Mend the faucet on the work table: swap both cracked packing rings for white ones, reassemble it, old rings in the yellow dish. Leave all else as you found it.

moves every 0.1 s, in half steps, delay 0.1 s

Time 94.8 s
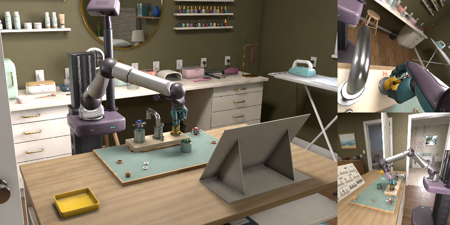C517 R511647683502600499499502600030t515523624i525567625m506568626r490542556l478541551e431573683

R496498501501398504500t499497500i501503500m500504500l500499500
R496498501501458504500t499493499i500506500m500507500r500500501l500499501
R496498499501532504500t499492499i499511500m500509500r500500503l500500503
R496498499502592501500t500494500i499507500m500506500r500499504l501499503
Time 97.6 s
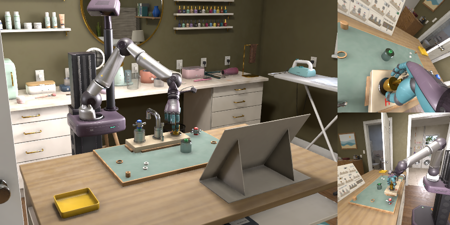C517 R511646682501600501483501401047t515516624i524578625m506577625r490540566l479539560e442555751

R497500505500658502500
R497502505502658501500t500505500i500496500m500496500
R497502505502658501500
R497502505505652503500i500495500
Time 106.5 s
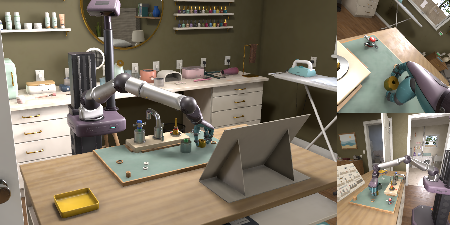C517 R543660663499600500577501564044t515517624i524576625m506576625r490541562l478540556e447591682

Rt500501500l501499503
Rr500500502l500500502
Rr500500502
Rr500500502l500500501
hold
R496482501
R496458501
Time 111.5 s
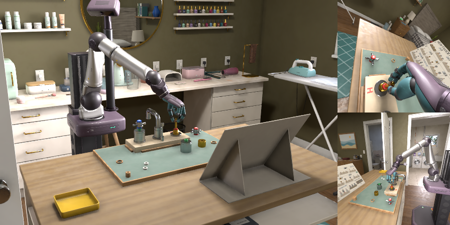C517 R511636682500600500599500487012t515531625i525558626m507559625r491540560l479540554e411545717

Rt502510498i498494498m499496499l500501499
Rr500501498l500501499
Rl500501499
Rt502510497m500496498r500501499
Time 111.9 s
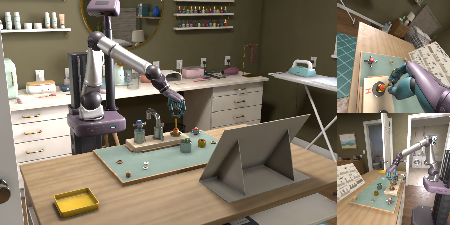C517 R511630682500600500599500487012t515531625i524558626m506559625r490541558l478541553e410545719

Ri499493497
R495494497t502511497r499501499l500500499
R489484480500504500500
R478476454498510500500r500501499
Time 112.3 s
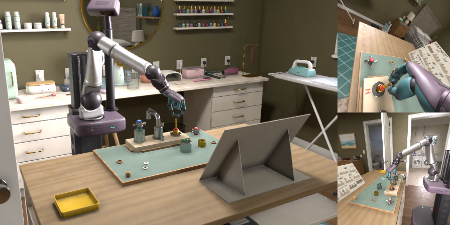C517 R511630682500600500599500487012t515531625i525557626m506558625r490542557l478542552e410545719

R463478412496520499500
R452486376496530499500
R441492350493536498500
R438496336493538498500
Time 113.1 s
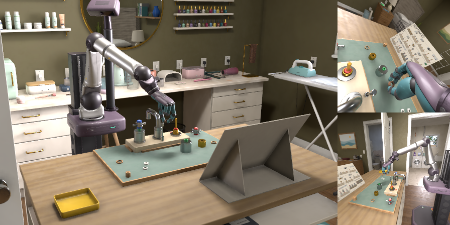C517 R499627647501600496591498460012t515531625i525557626m506558625r490543556l478541551e409546713

R425498333493540496500
R421498334493540496500
R415498338493540496500
R412498341493540496500e515530445
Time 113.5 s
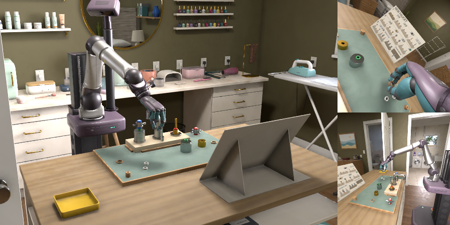C517 R488627622501600492581495442012t515531625i525557626m506558625r490543556l478541551e411549705

R407498344493540496500e514534443
R403498347492540494500e511538439
R397498349492540494500e507542436
R396498351494540493500
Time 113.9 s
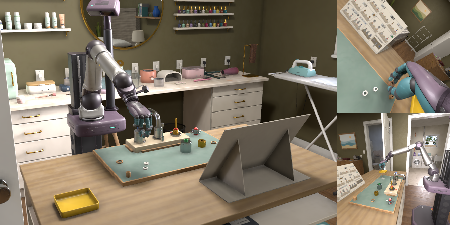C517 R475627598501599489567491427012t515531625i525557626m506558625r490543556l478541551e413554697

R391498354494540493500
R387500357494540493500
R384500360492540494500
R382500363492540494500
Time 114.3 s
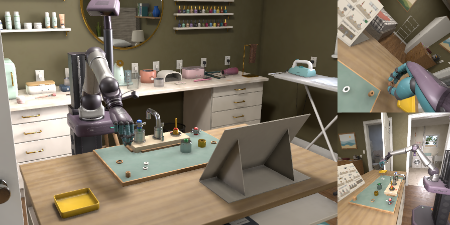C517 R459627575502599486550487414012t515531625i525557626m506558625r490543556l478541551e413562686

R381504363492538494500
R382514367494538493500
R387538372494536493500
R396568384494534493500
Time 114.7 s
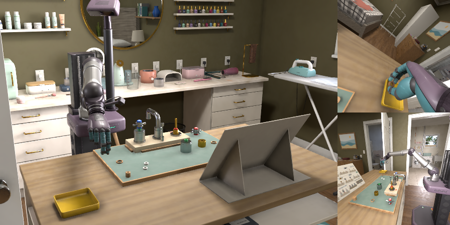C517 R444627556502599483534483407012t515531625i525557626m506558625r490543556l478541551e411573674

R416604406494528493500
R439626431495520495500
R462624458
R480602478498508499500
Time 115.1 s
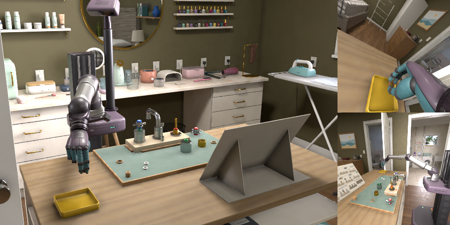C517 R428640538503598480516480403012t515531625i525557626m506558625r490543556l478541551e408591662

R490564492
R496534499
hold
hold
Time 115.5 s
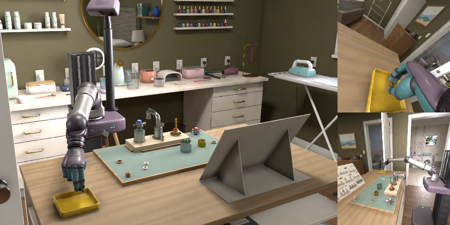C517 R426653535503598479512479403012t515531625i525557626m506558625r490543556l478541551e408598659

hold
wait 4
R501498504
hold
hold
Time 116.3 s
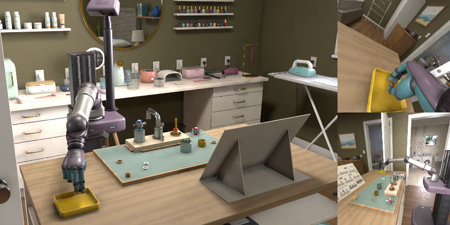C517 R426654535503598479512479403012t515531625i525557626m506558625r490543556l478541551e408598659

hold
R506500507506498500500
R511506512511498501500
R511522512511498501500
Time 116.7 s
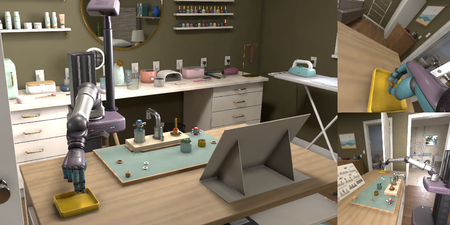C517 R426654535503598480512479403012t515531625i525557626m506558625r490543556l478541551e408598659

R508536508
R503548505
R501548504
R499538504
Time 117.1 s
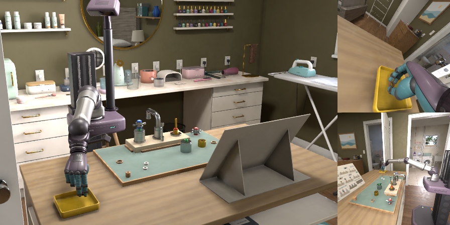C517 R427659536502599484513484402012t515531625i525557626m506558625r490543556l478541551e409601658

Rt502509498i498495499m500498499
Rt501503500i499498500m500499500
Rt500499500i500501500m500501500
Rt500497500i500503499m500503500
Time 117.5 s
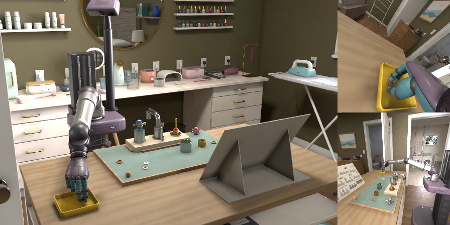C517 R427663536502599484513484402013t515531625i524558626m506559625r490543556l478541551e409602658

Rt500495499i500505499m500505499
Rt500493499i500510499m500508500r500498503l501499504
Rt500497500i500508500m500506500r500499503l500499503
Ri499504500r500498507l501498506
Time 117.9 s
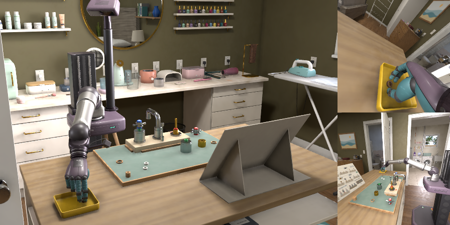C517 R427663536502599484513484402023t515526624i524564625m506564625r490543557l478541552e409602658

Rt500502500r500500504l500500503
Rr500500504l500500503
Rr500500502l500500502
Rr500500502
hold
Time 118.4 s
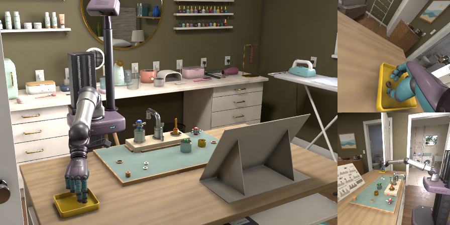C517 R427663536502599484513484402027t515526624i523568625m506567625r490541564l478540558e409602658

Rr500499501l501500501
Rr500499501
R500494502
R500474502r500500501
R500446502
R500406506
R502372514l500499500
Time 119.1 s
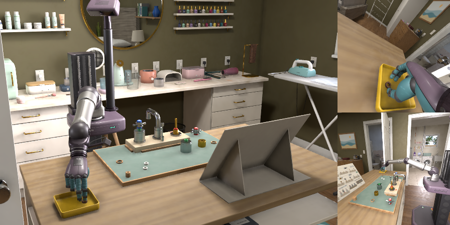C517 R428661536502599484513484402027t515526624i523568625m506567625r490540566l479540559e409602658

R508350531500502500500
R515344552502504500500t500494500i500506500m500506500
R527358582504508499500t500490500i500510500m500510500
R534380609506510499500
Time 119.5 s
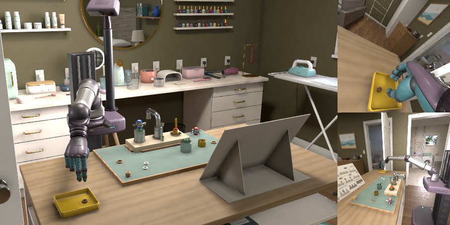C517 R428644538502599484513484402027t515526624i523568625m506568625r490540566l479539559e409592662

R543412636506512499500
R547442653506514499500
R550468663506516500500
R551484667508516500500
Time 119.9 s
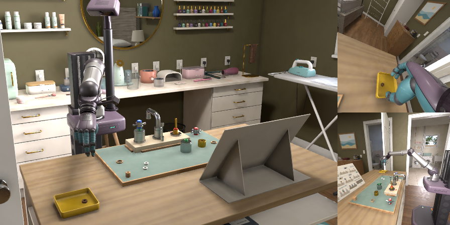C517 R433626554502599486508486401046t515517624i523577625m506577625r490540566l479539559e415570678

R549494667508516500500
R549498667508516500500
R551500667508516500500
R551502669508516500500
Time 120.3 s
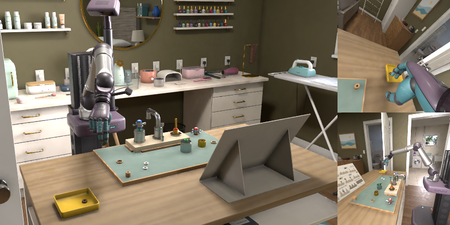C517 R442623581502599489499489401046t515516624i523578625m506577625r490540566l479539559e421556699

R551502669508516500500e516458628
R551502667508516500500e504464623
R553500666506516500500
R553500666506518500500
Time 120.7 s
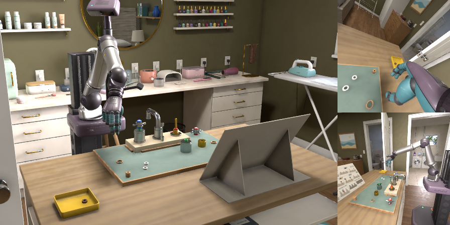C517 R450624606501600493490493401046t515516624i523578625m506577625r490540566l479539559e424548719

R553500666506518500500
R551500667509518502500
R550500665509516502500
R549498659507516502500
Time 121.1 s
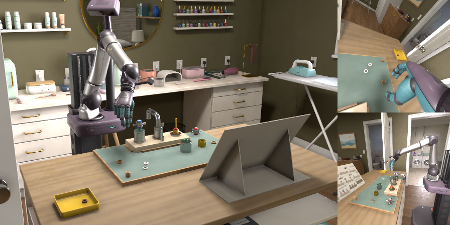C517 R458624628501600495483496402046t515516624i523578625m506577625r490540566l479539559e419544734

R543498638504514501500
R534498609504510501500
R520498571
R510498539502504501500
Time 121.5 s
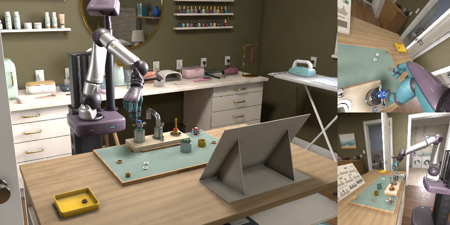C517 R465624653501600499474499403046t515516624i523578625m506577625r490540566l479539559e412542741

hold
hold
hold
hold
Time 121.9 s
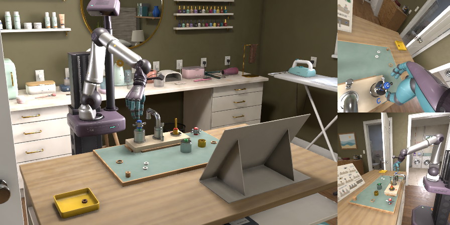C517 R467624658500600500473500404046t515516624i523578625m506577625r490540566l479539559e410542742

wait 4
R498498499
R498500499
R497500497
hold
hold
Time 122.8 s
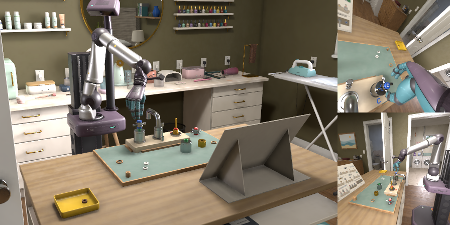C517 R467624658500600500473500404046t515516624i523578625m506577625r490540566l479539559e411542742

hold
R496522501
R498548500t500507500i500495500m500495500
R498570500
R498576499i500495500
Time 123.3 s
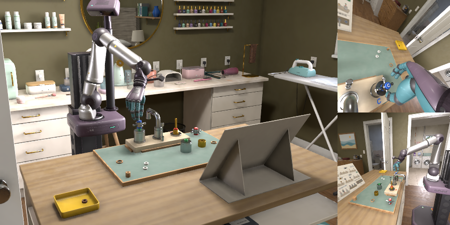C517 R467625658500600500473500404046t515516624i523577625m506577625r490540566l479539559e412542742

R498558499t500504500i500495500m500495500
Rt500504500i500495500
Rt500504500i500495500m500495500
Rt500504500i500495500m500495500
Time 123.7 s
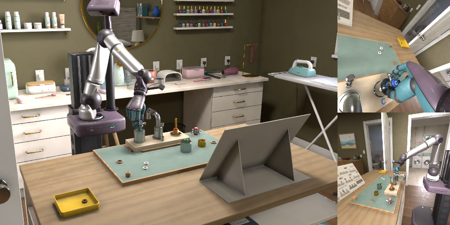C517 R467636657500600500473500404030t515524624i523570625m506570625r490540566l479539559e418543742

Rt500499500i500495500m500495500
Ri500495500m500495500
Ri500495500m500495500
Ri500495500m500495500
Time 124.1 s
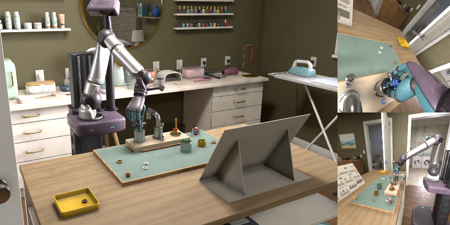C517 R467637657500600500473500404024t515525625i523563625m506564625r490540566l479539559e418543742

Ri500495500m500495500
Ri500494500m500495500
Ri500499500m500495500
Rm500494500
R499498502t500507499i499495499m500498499
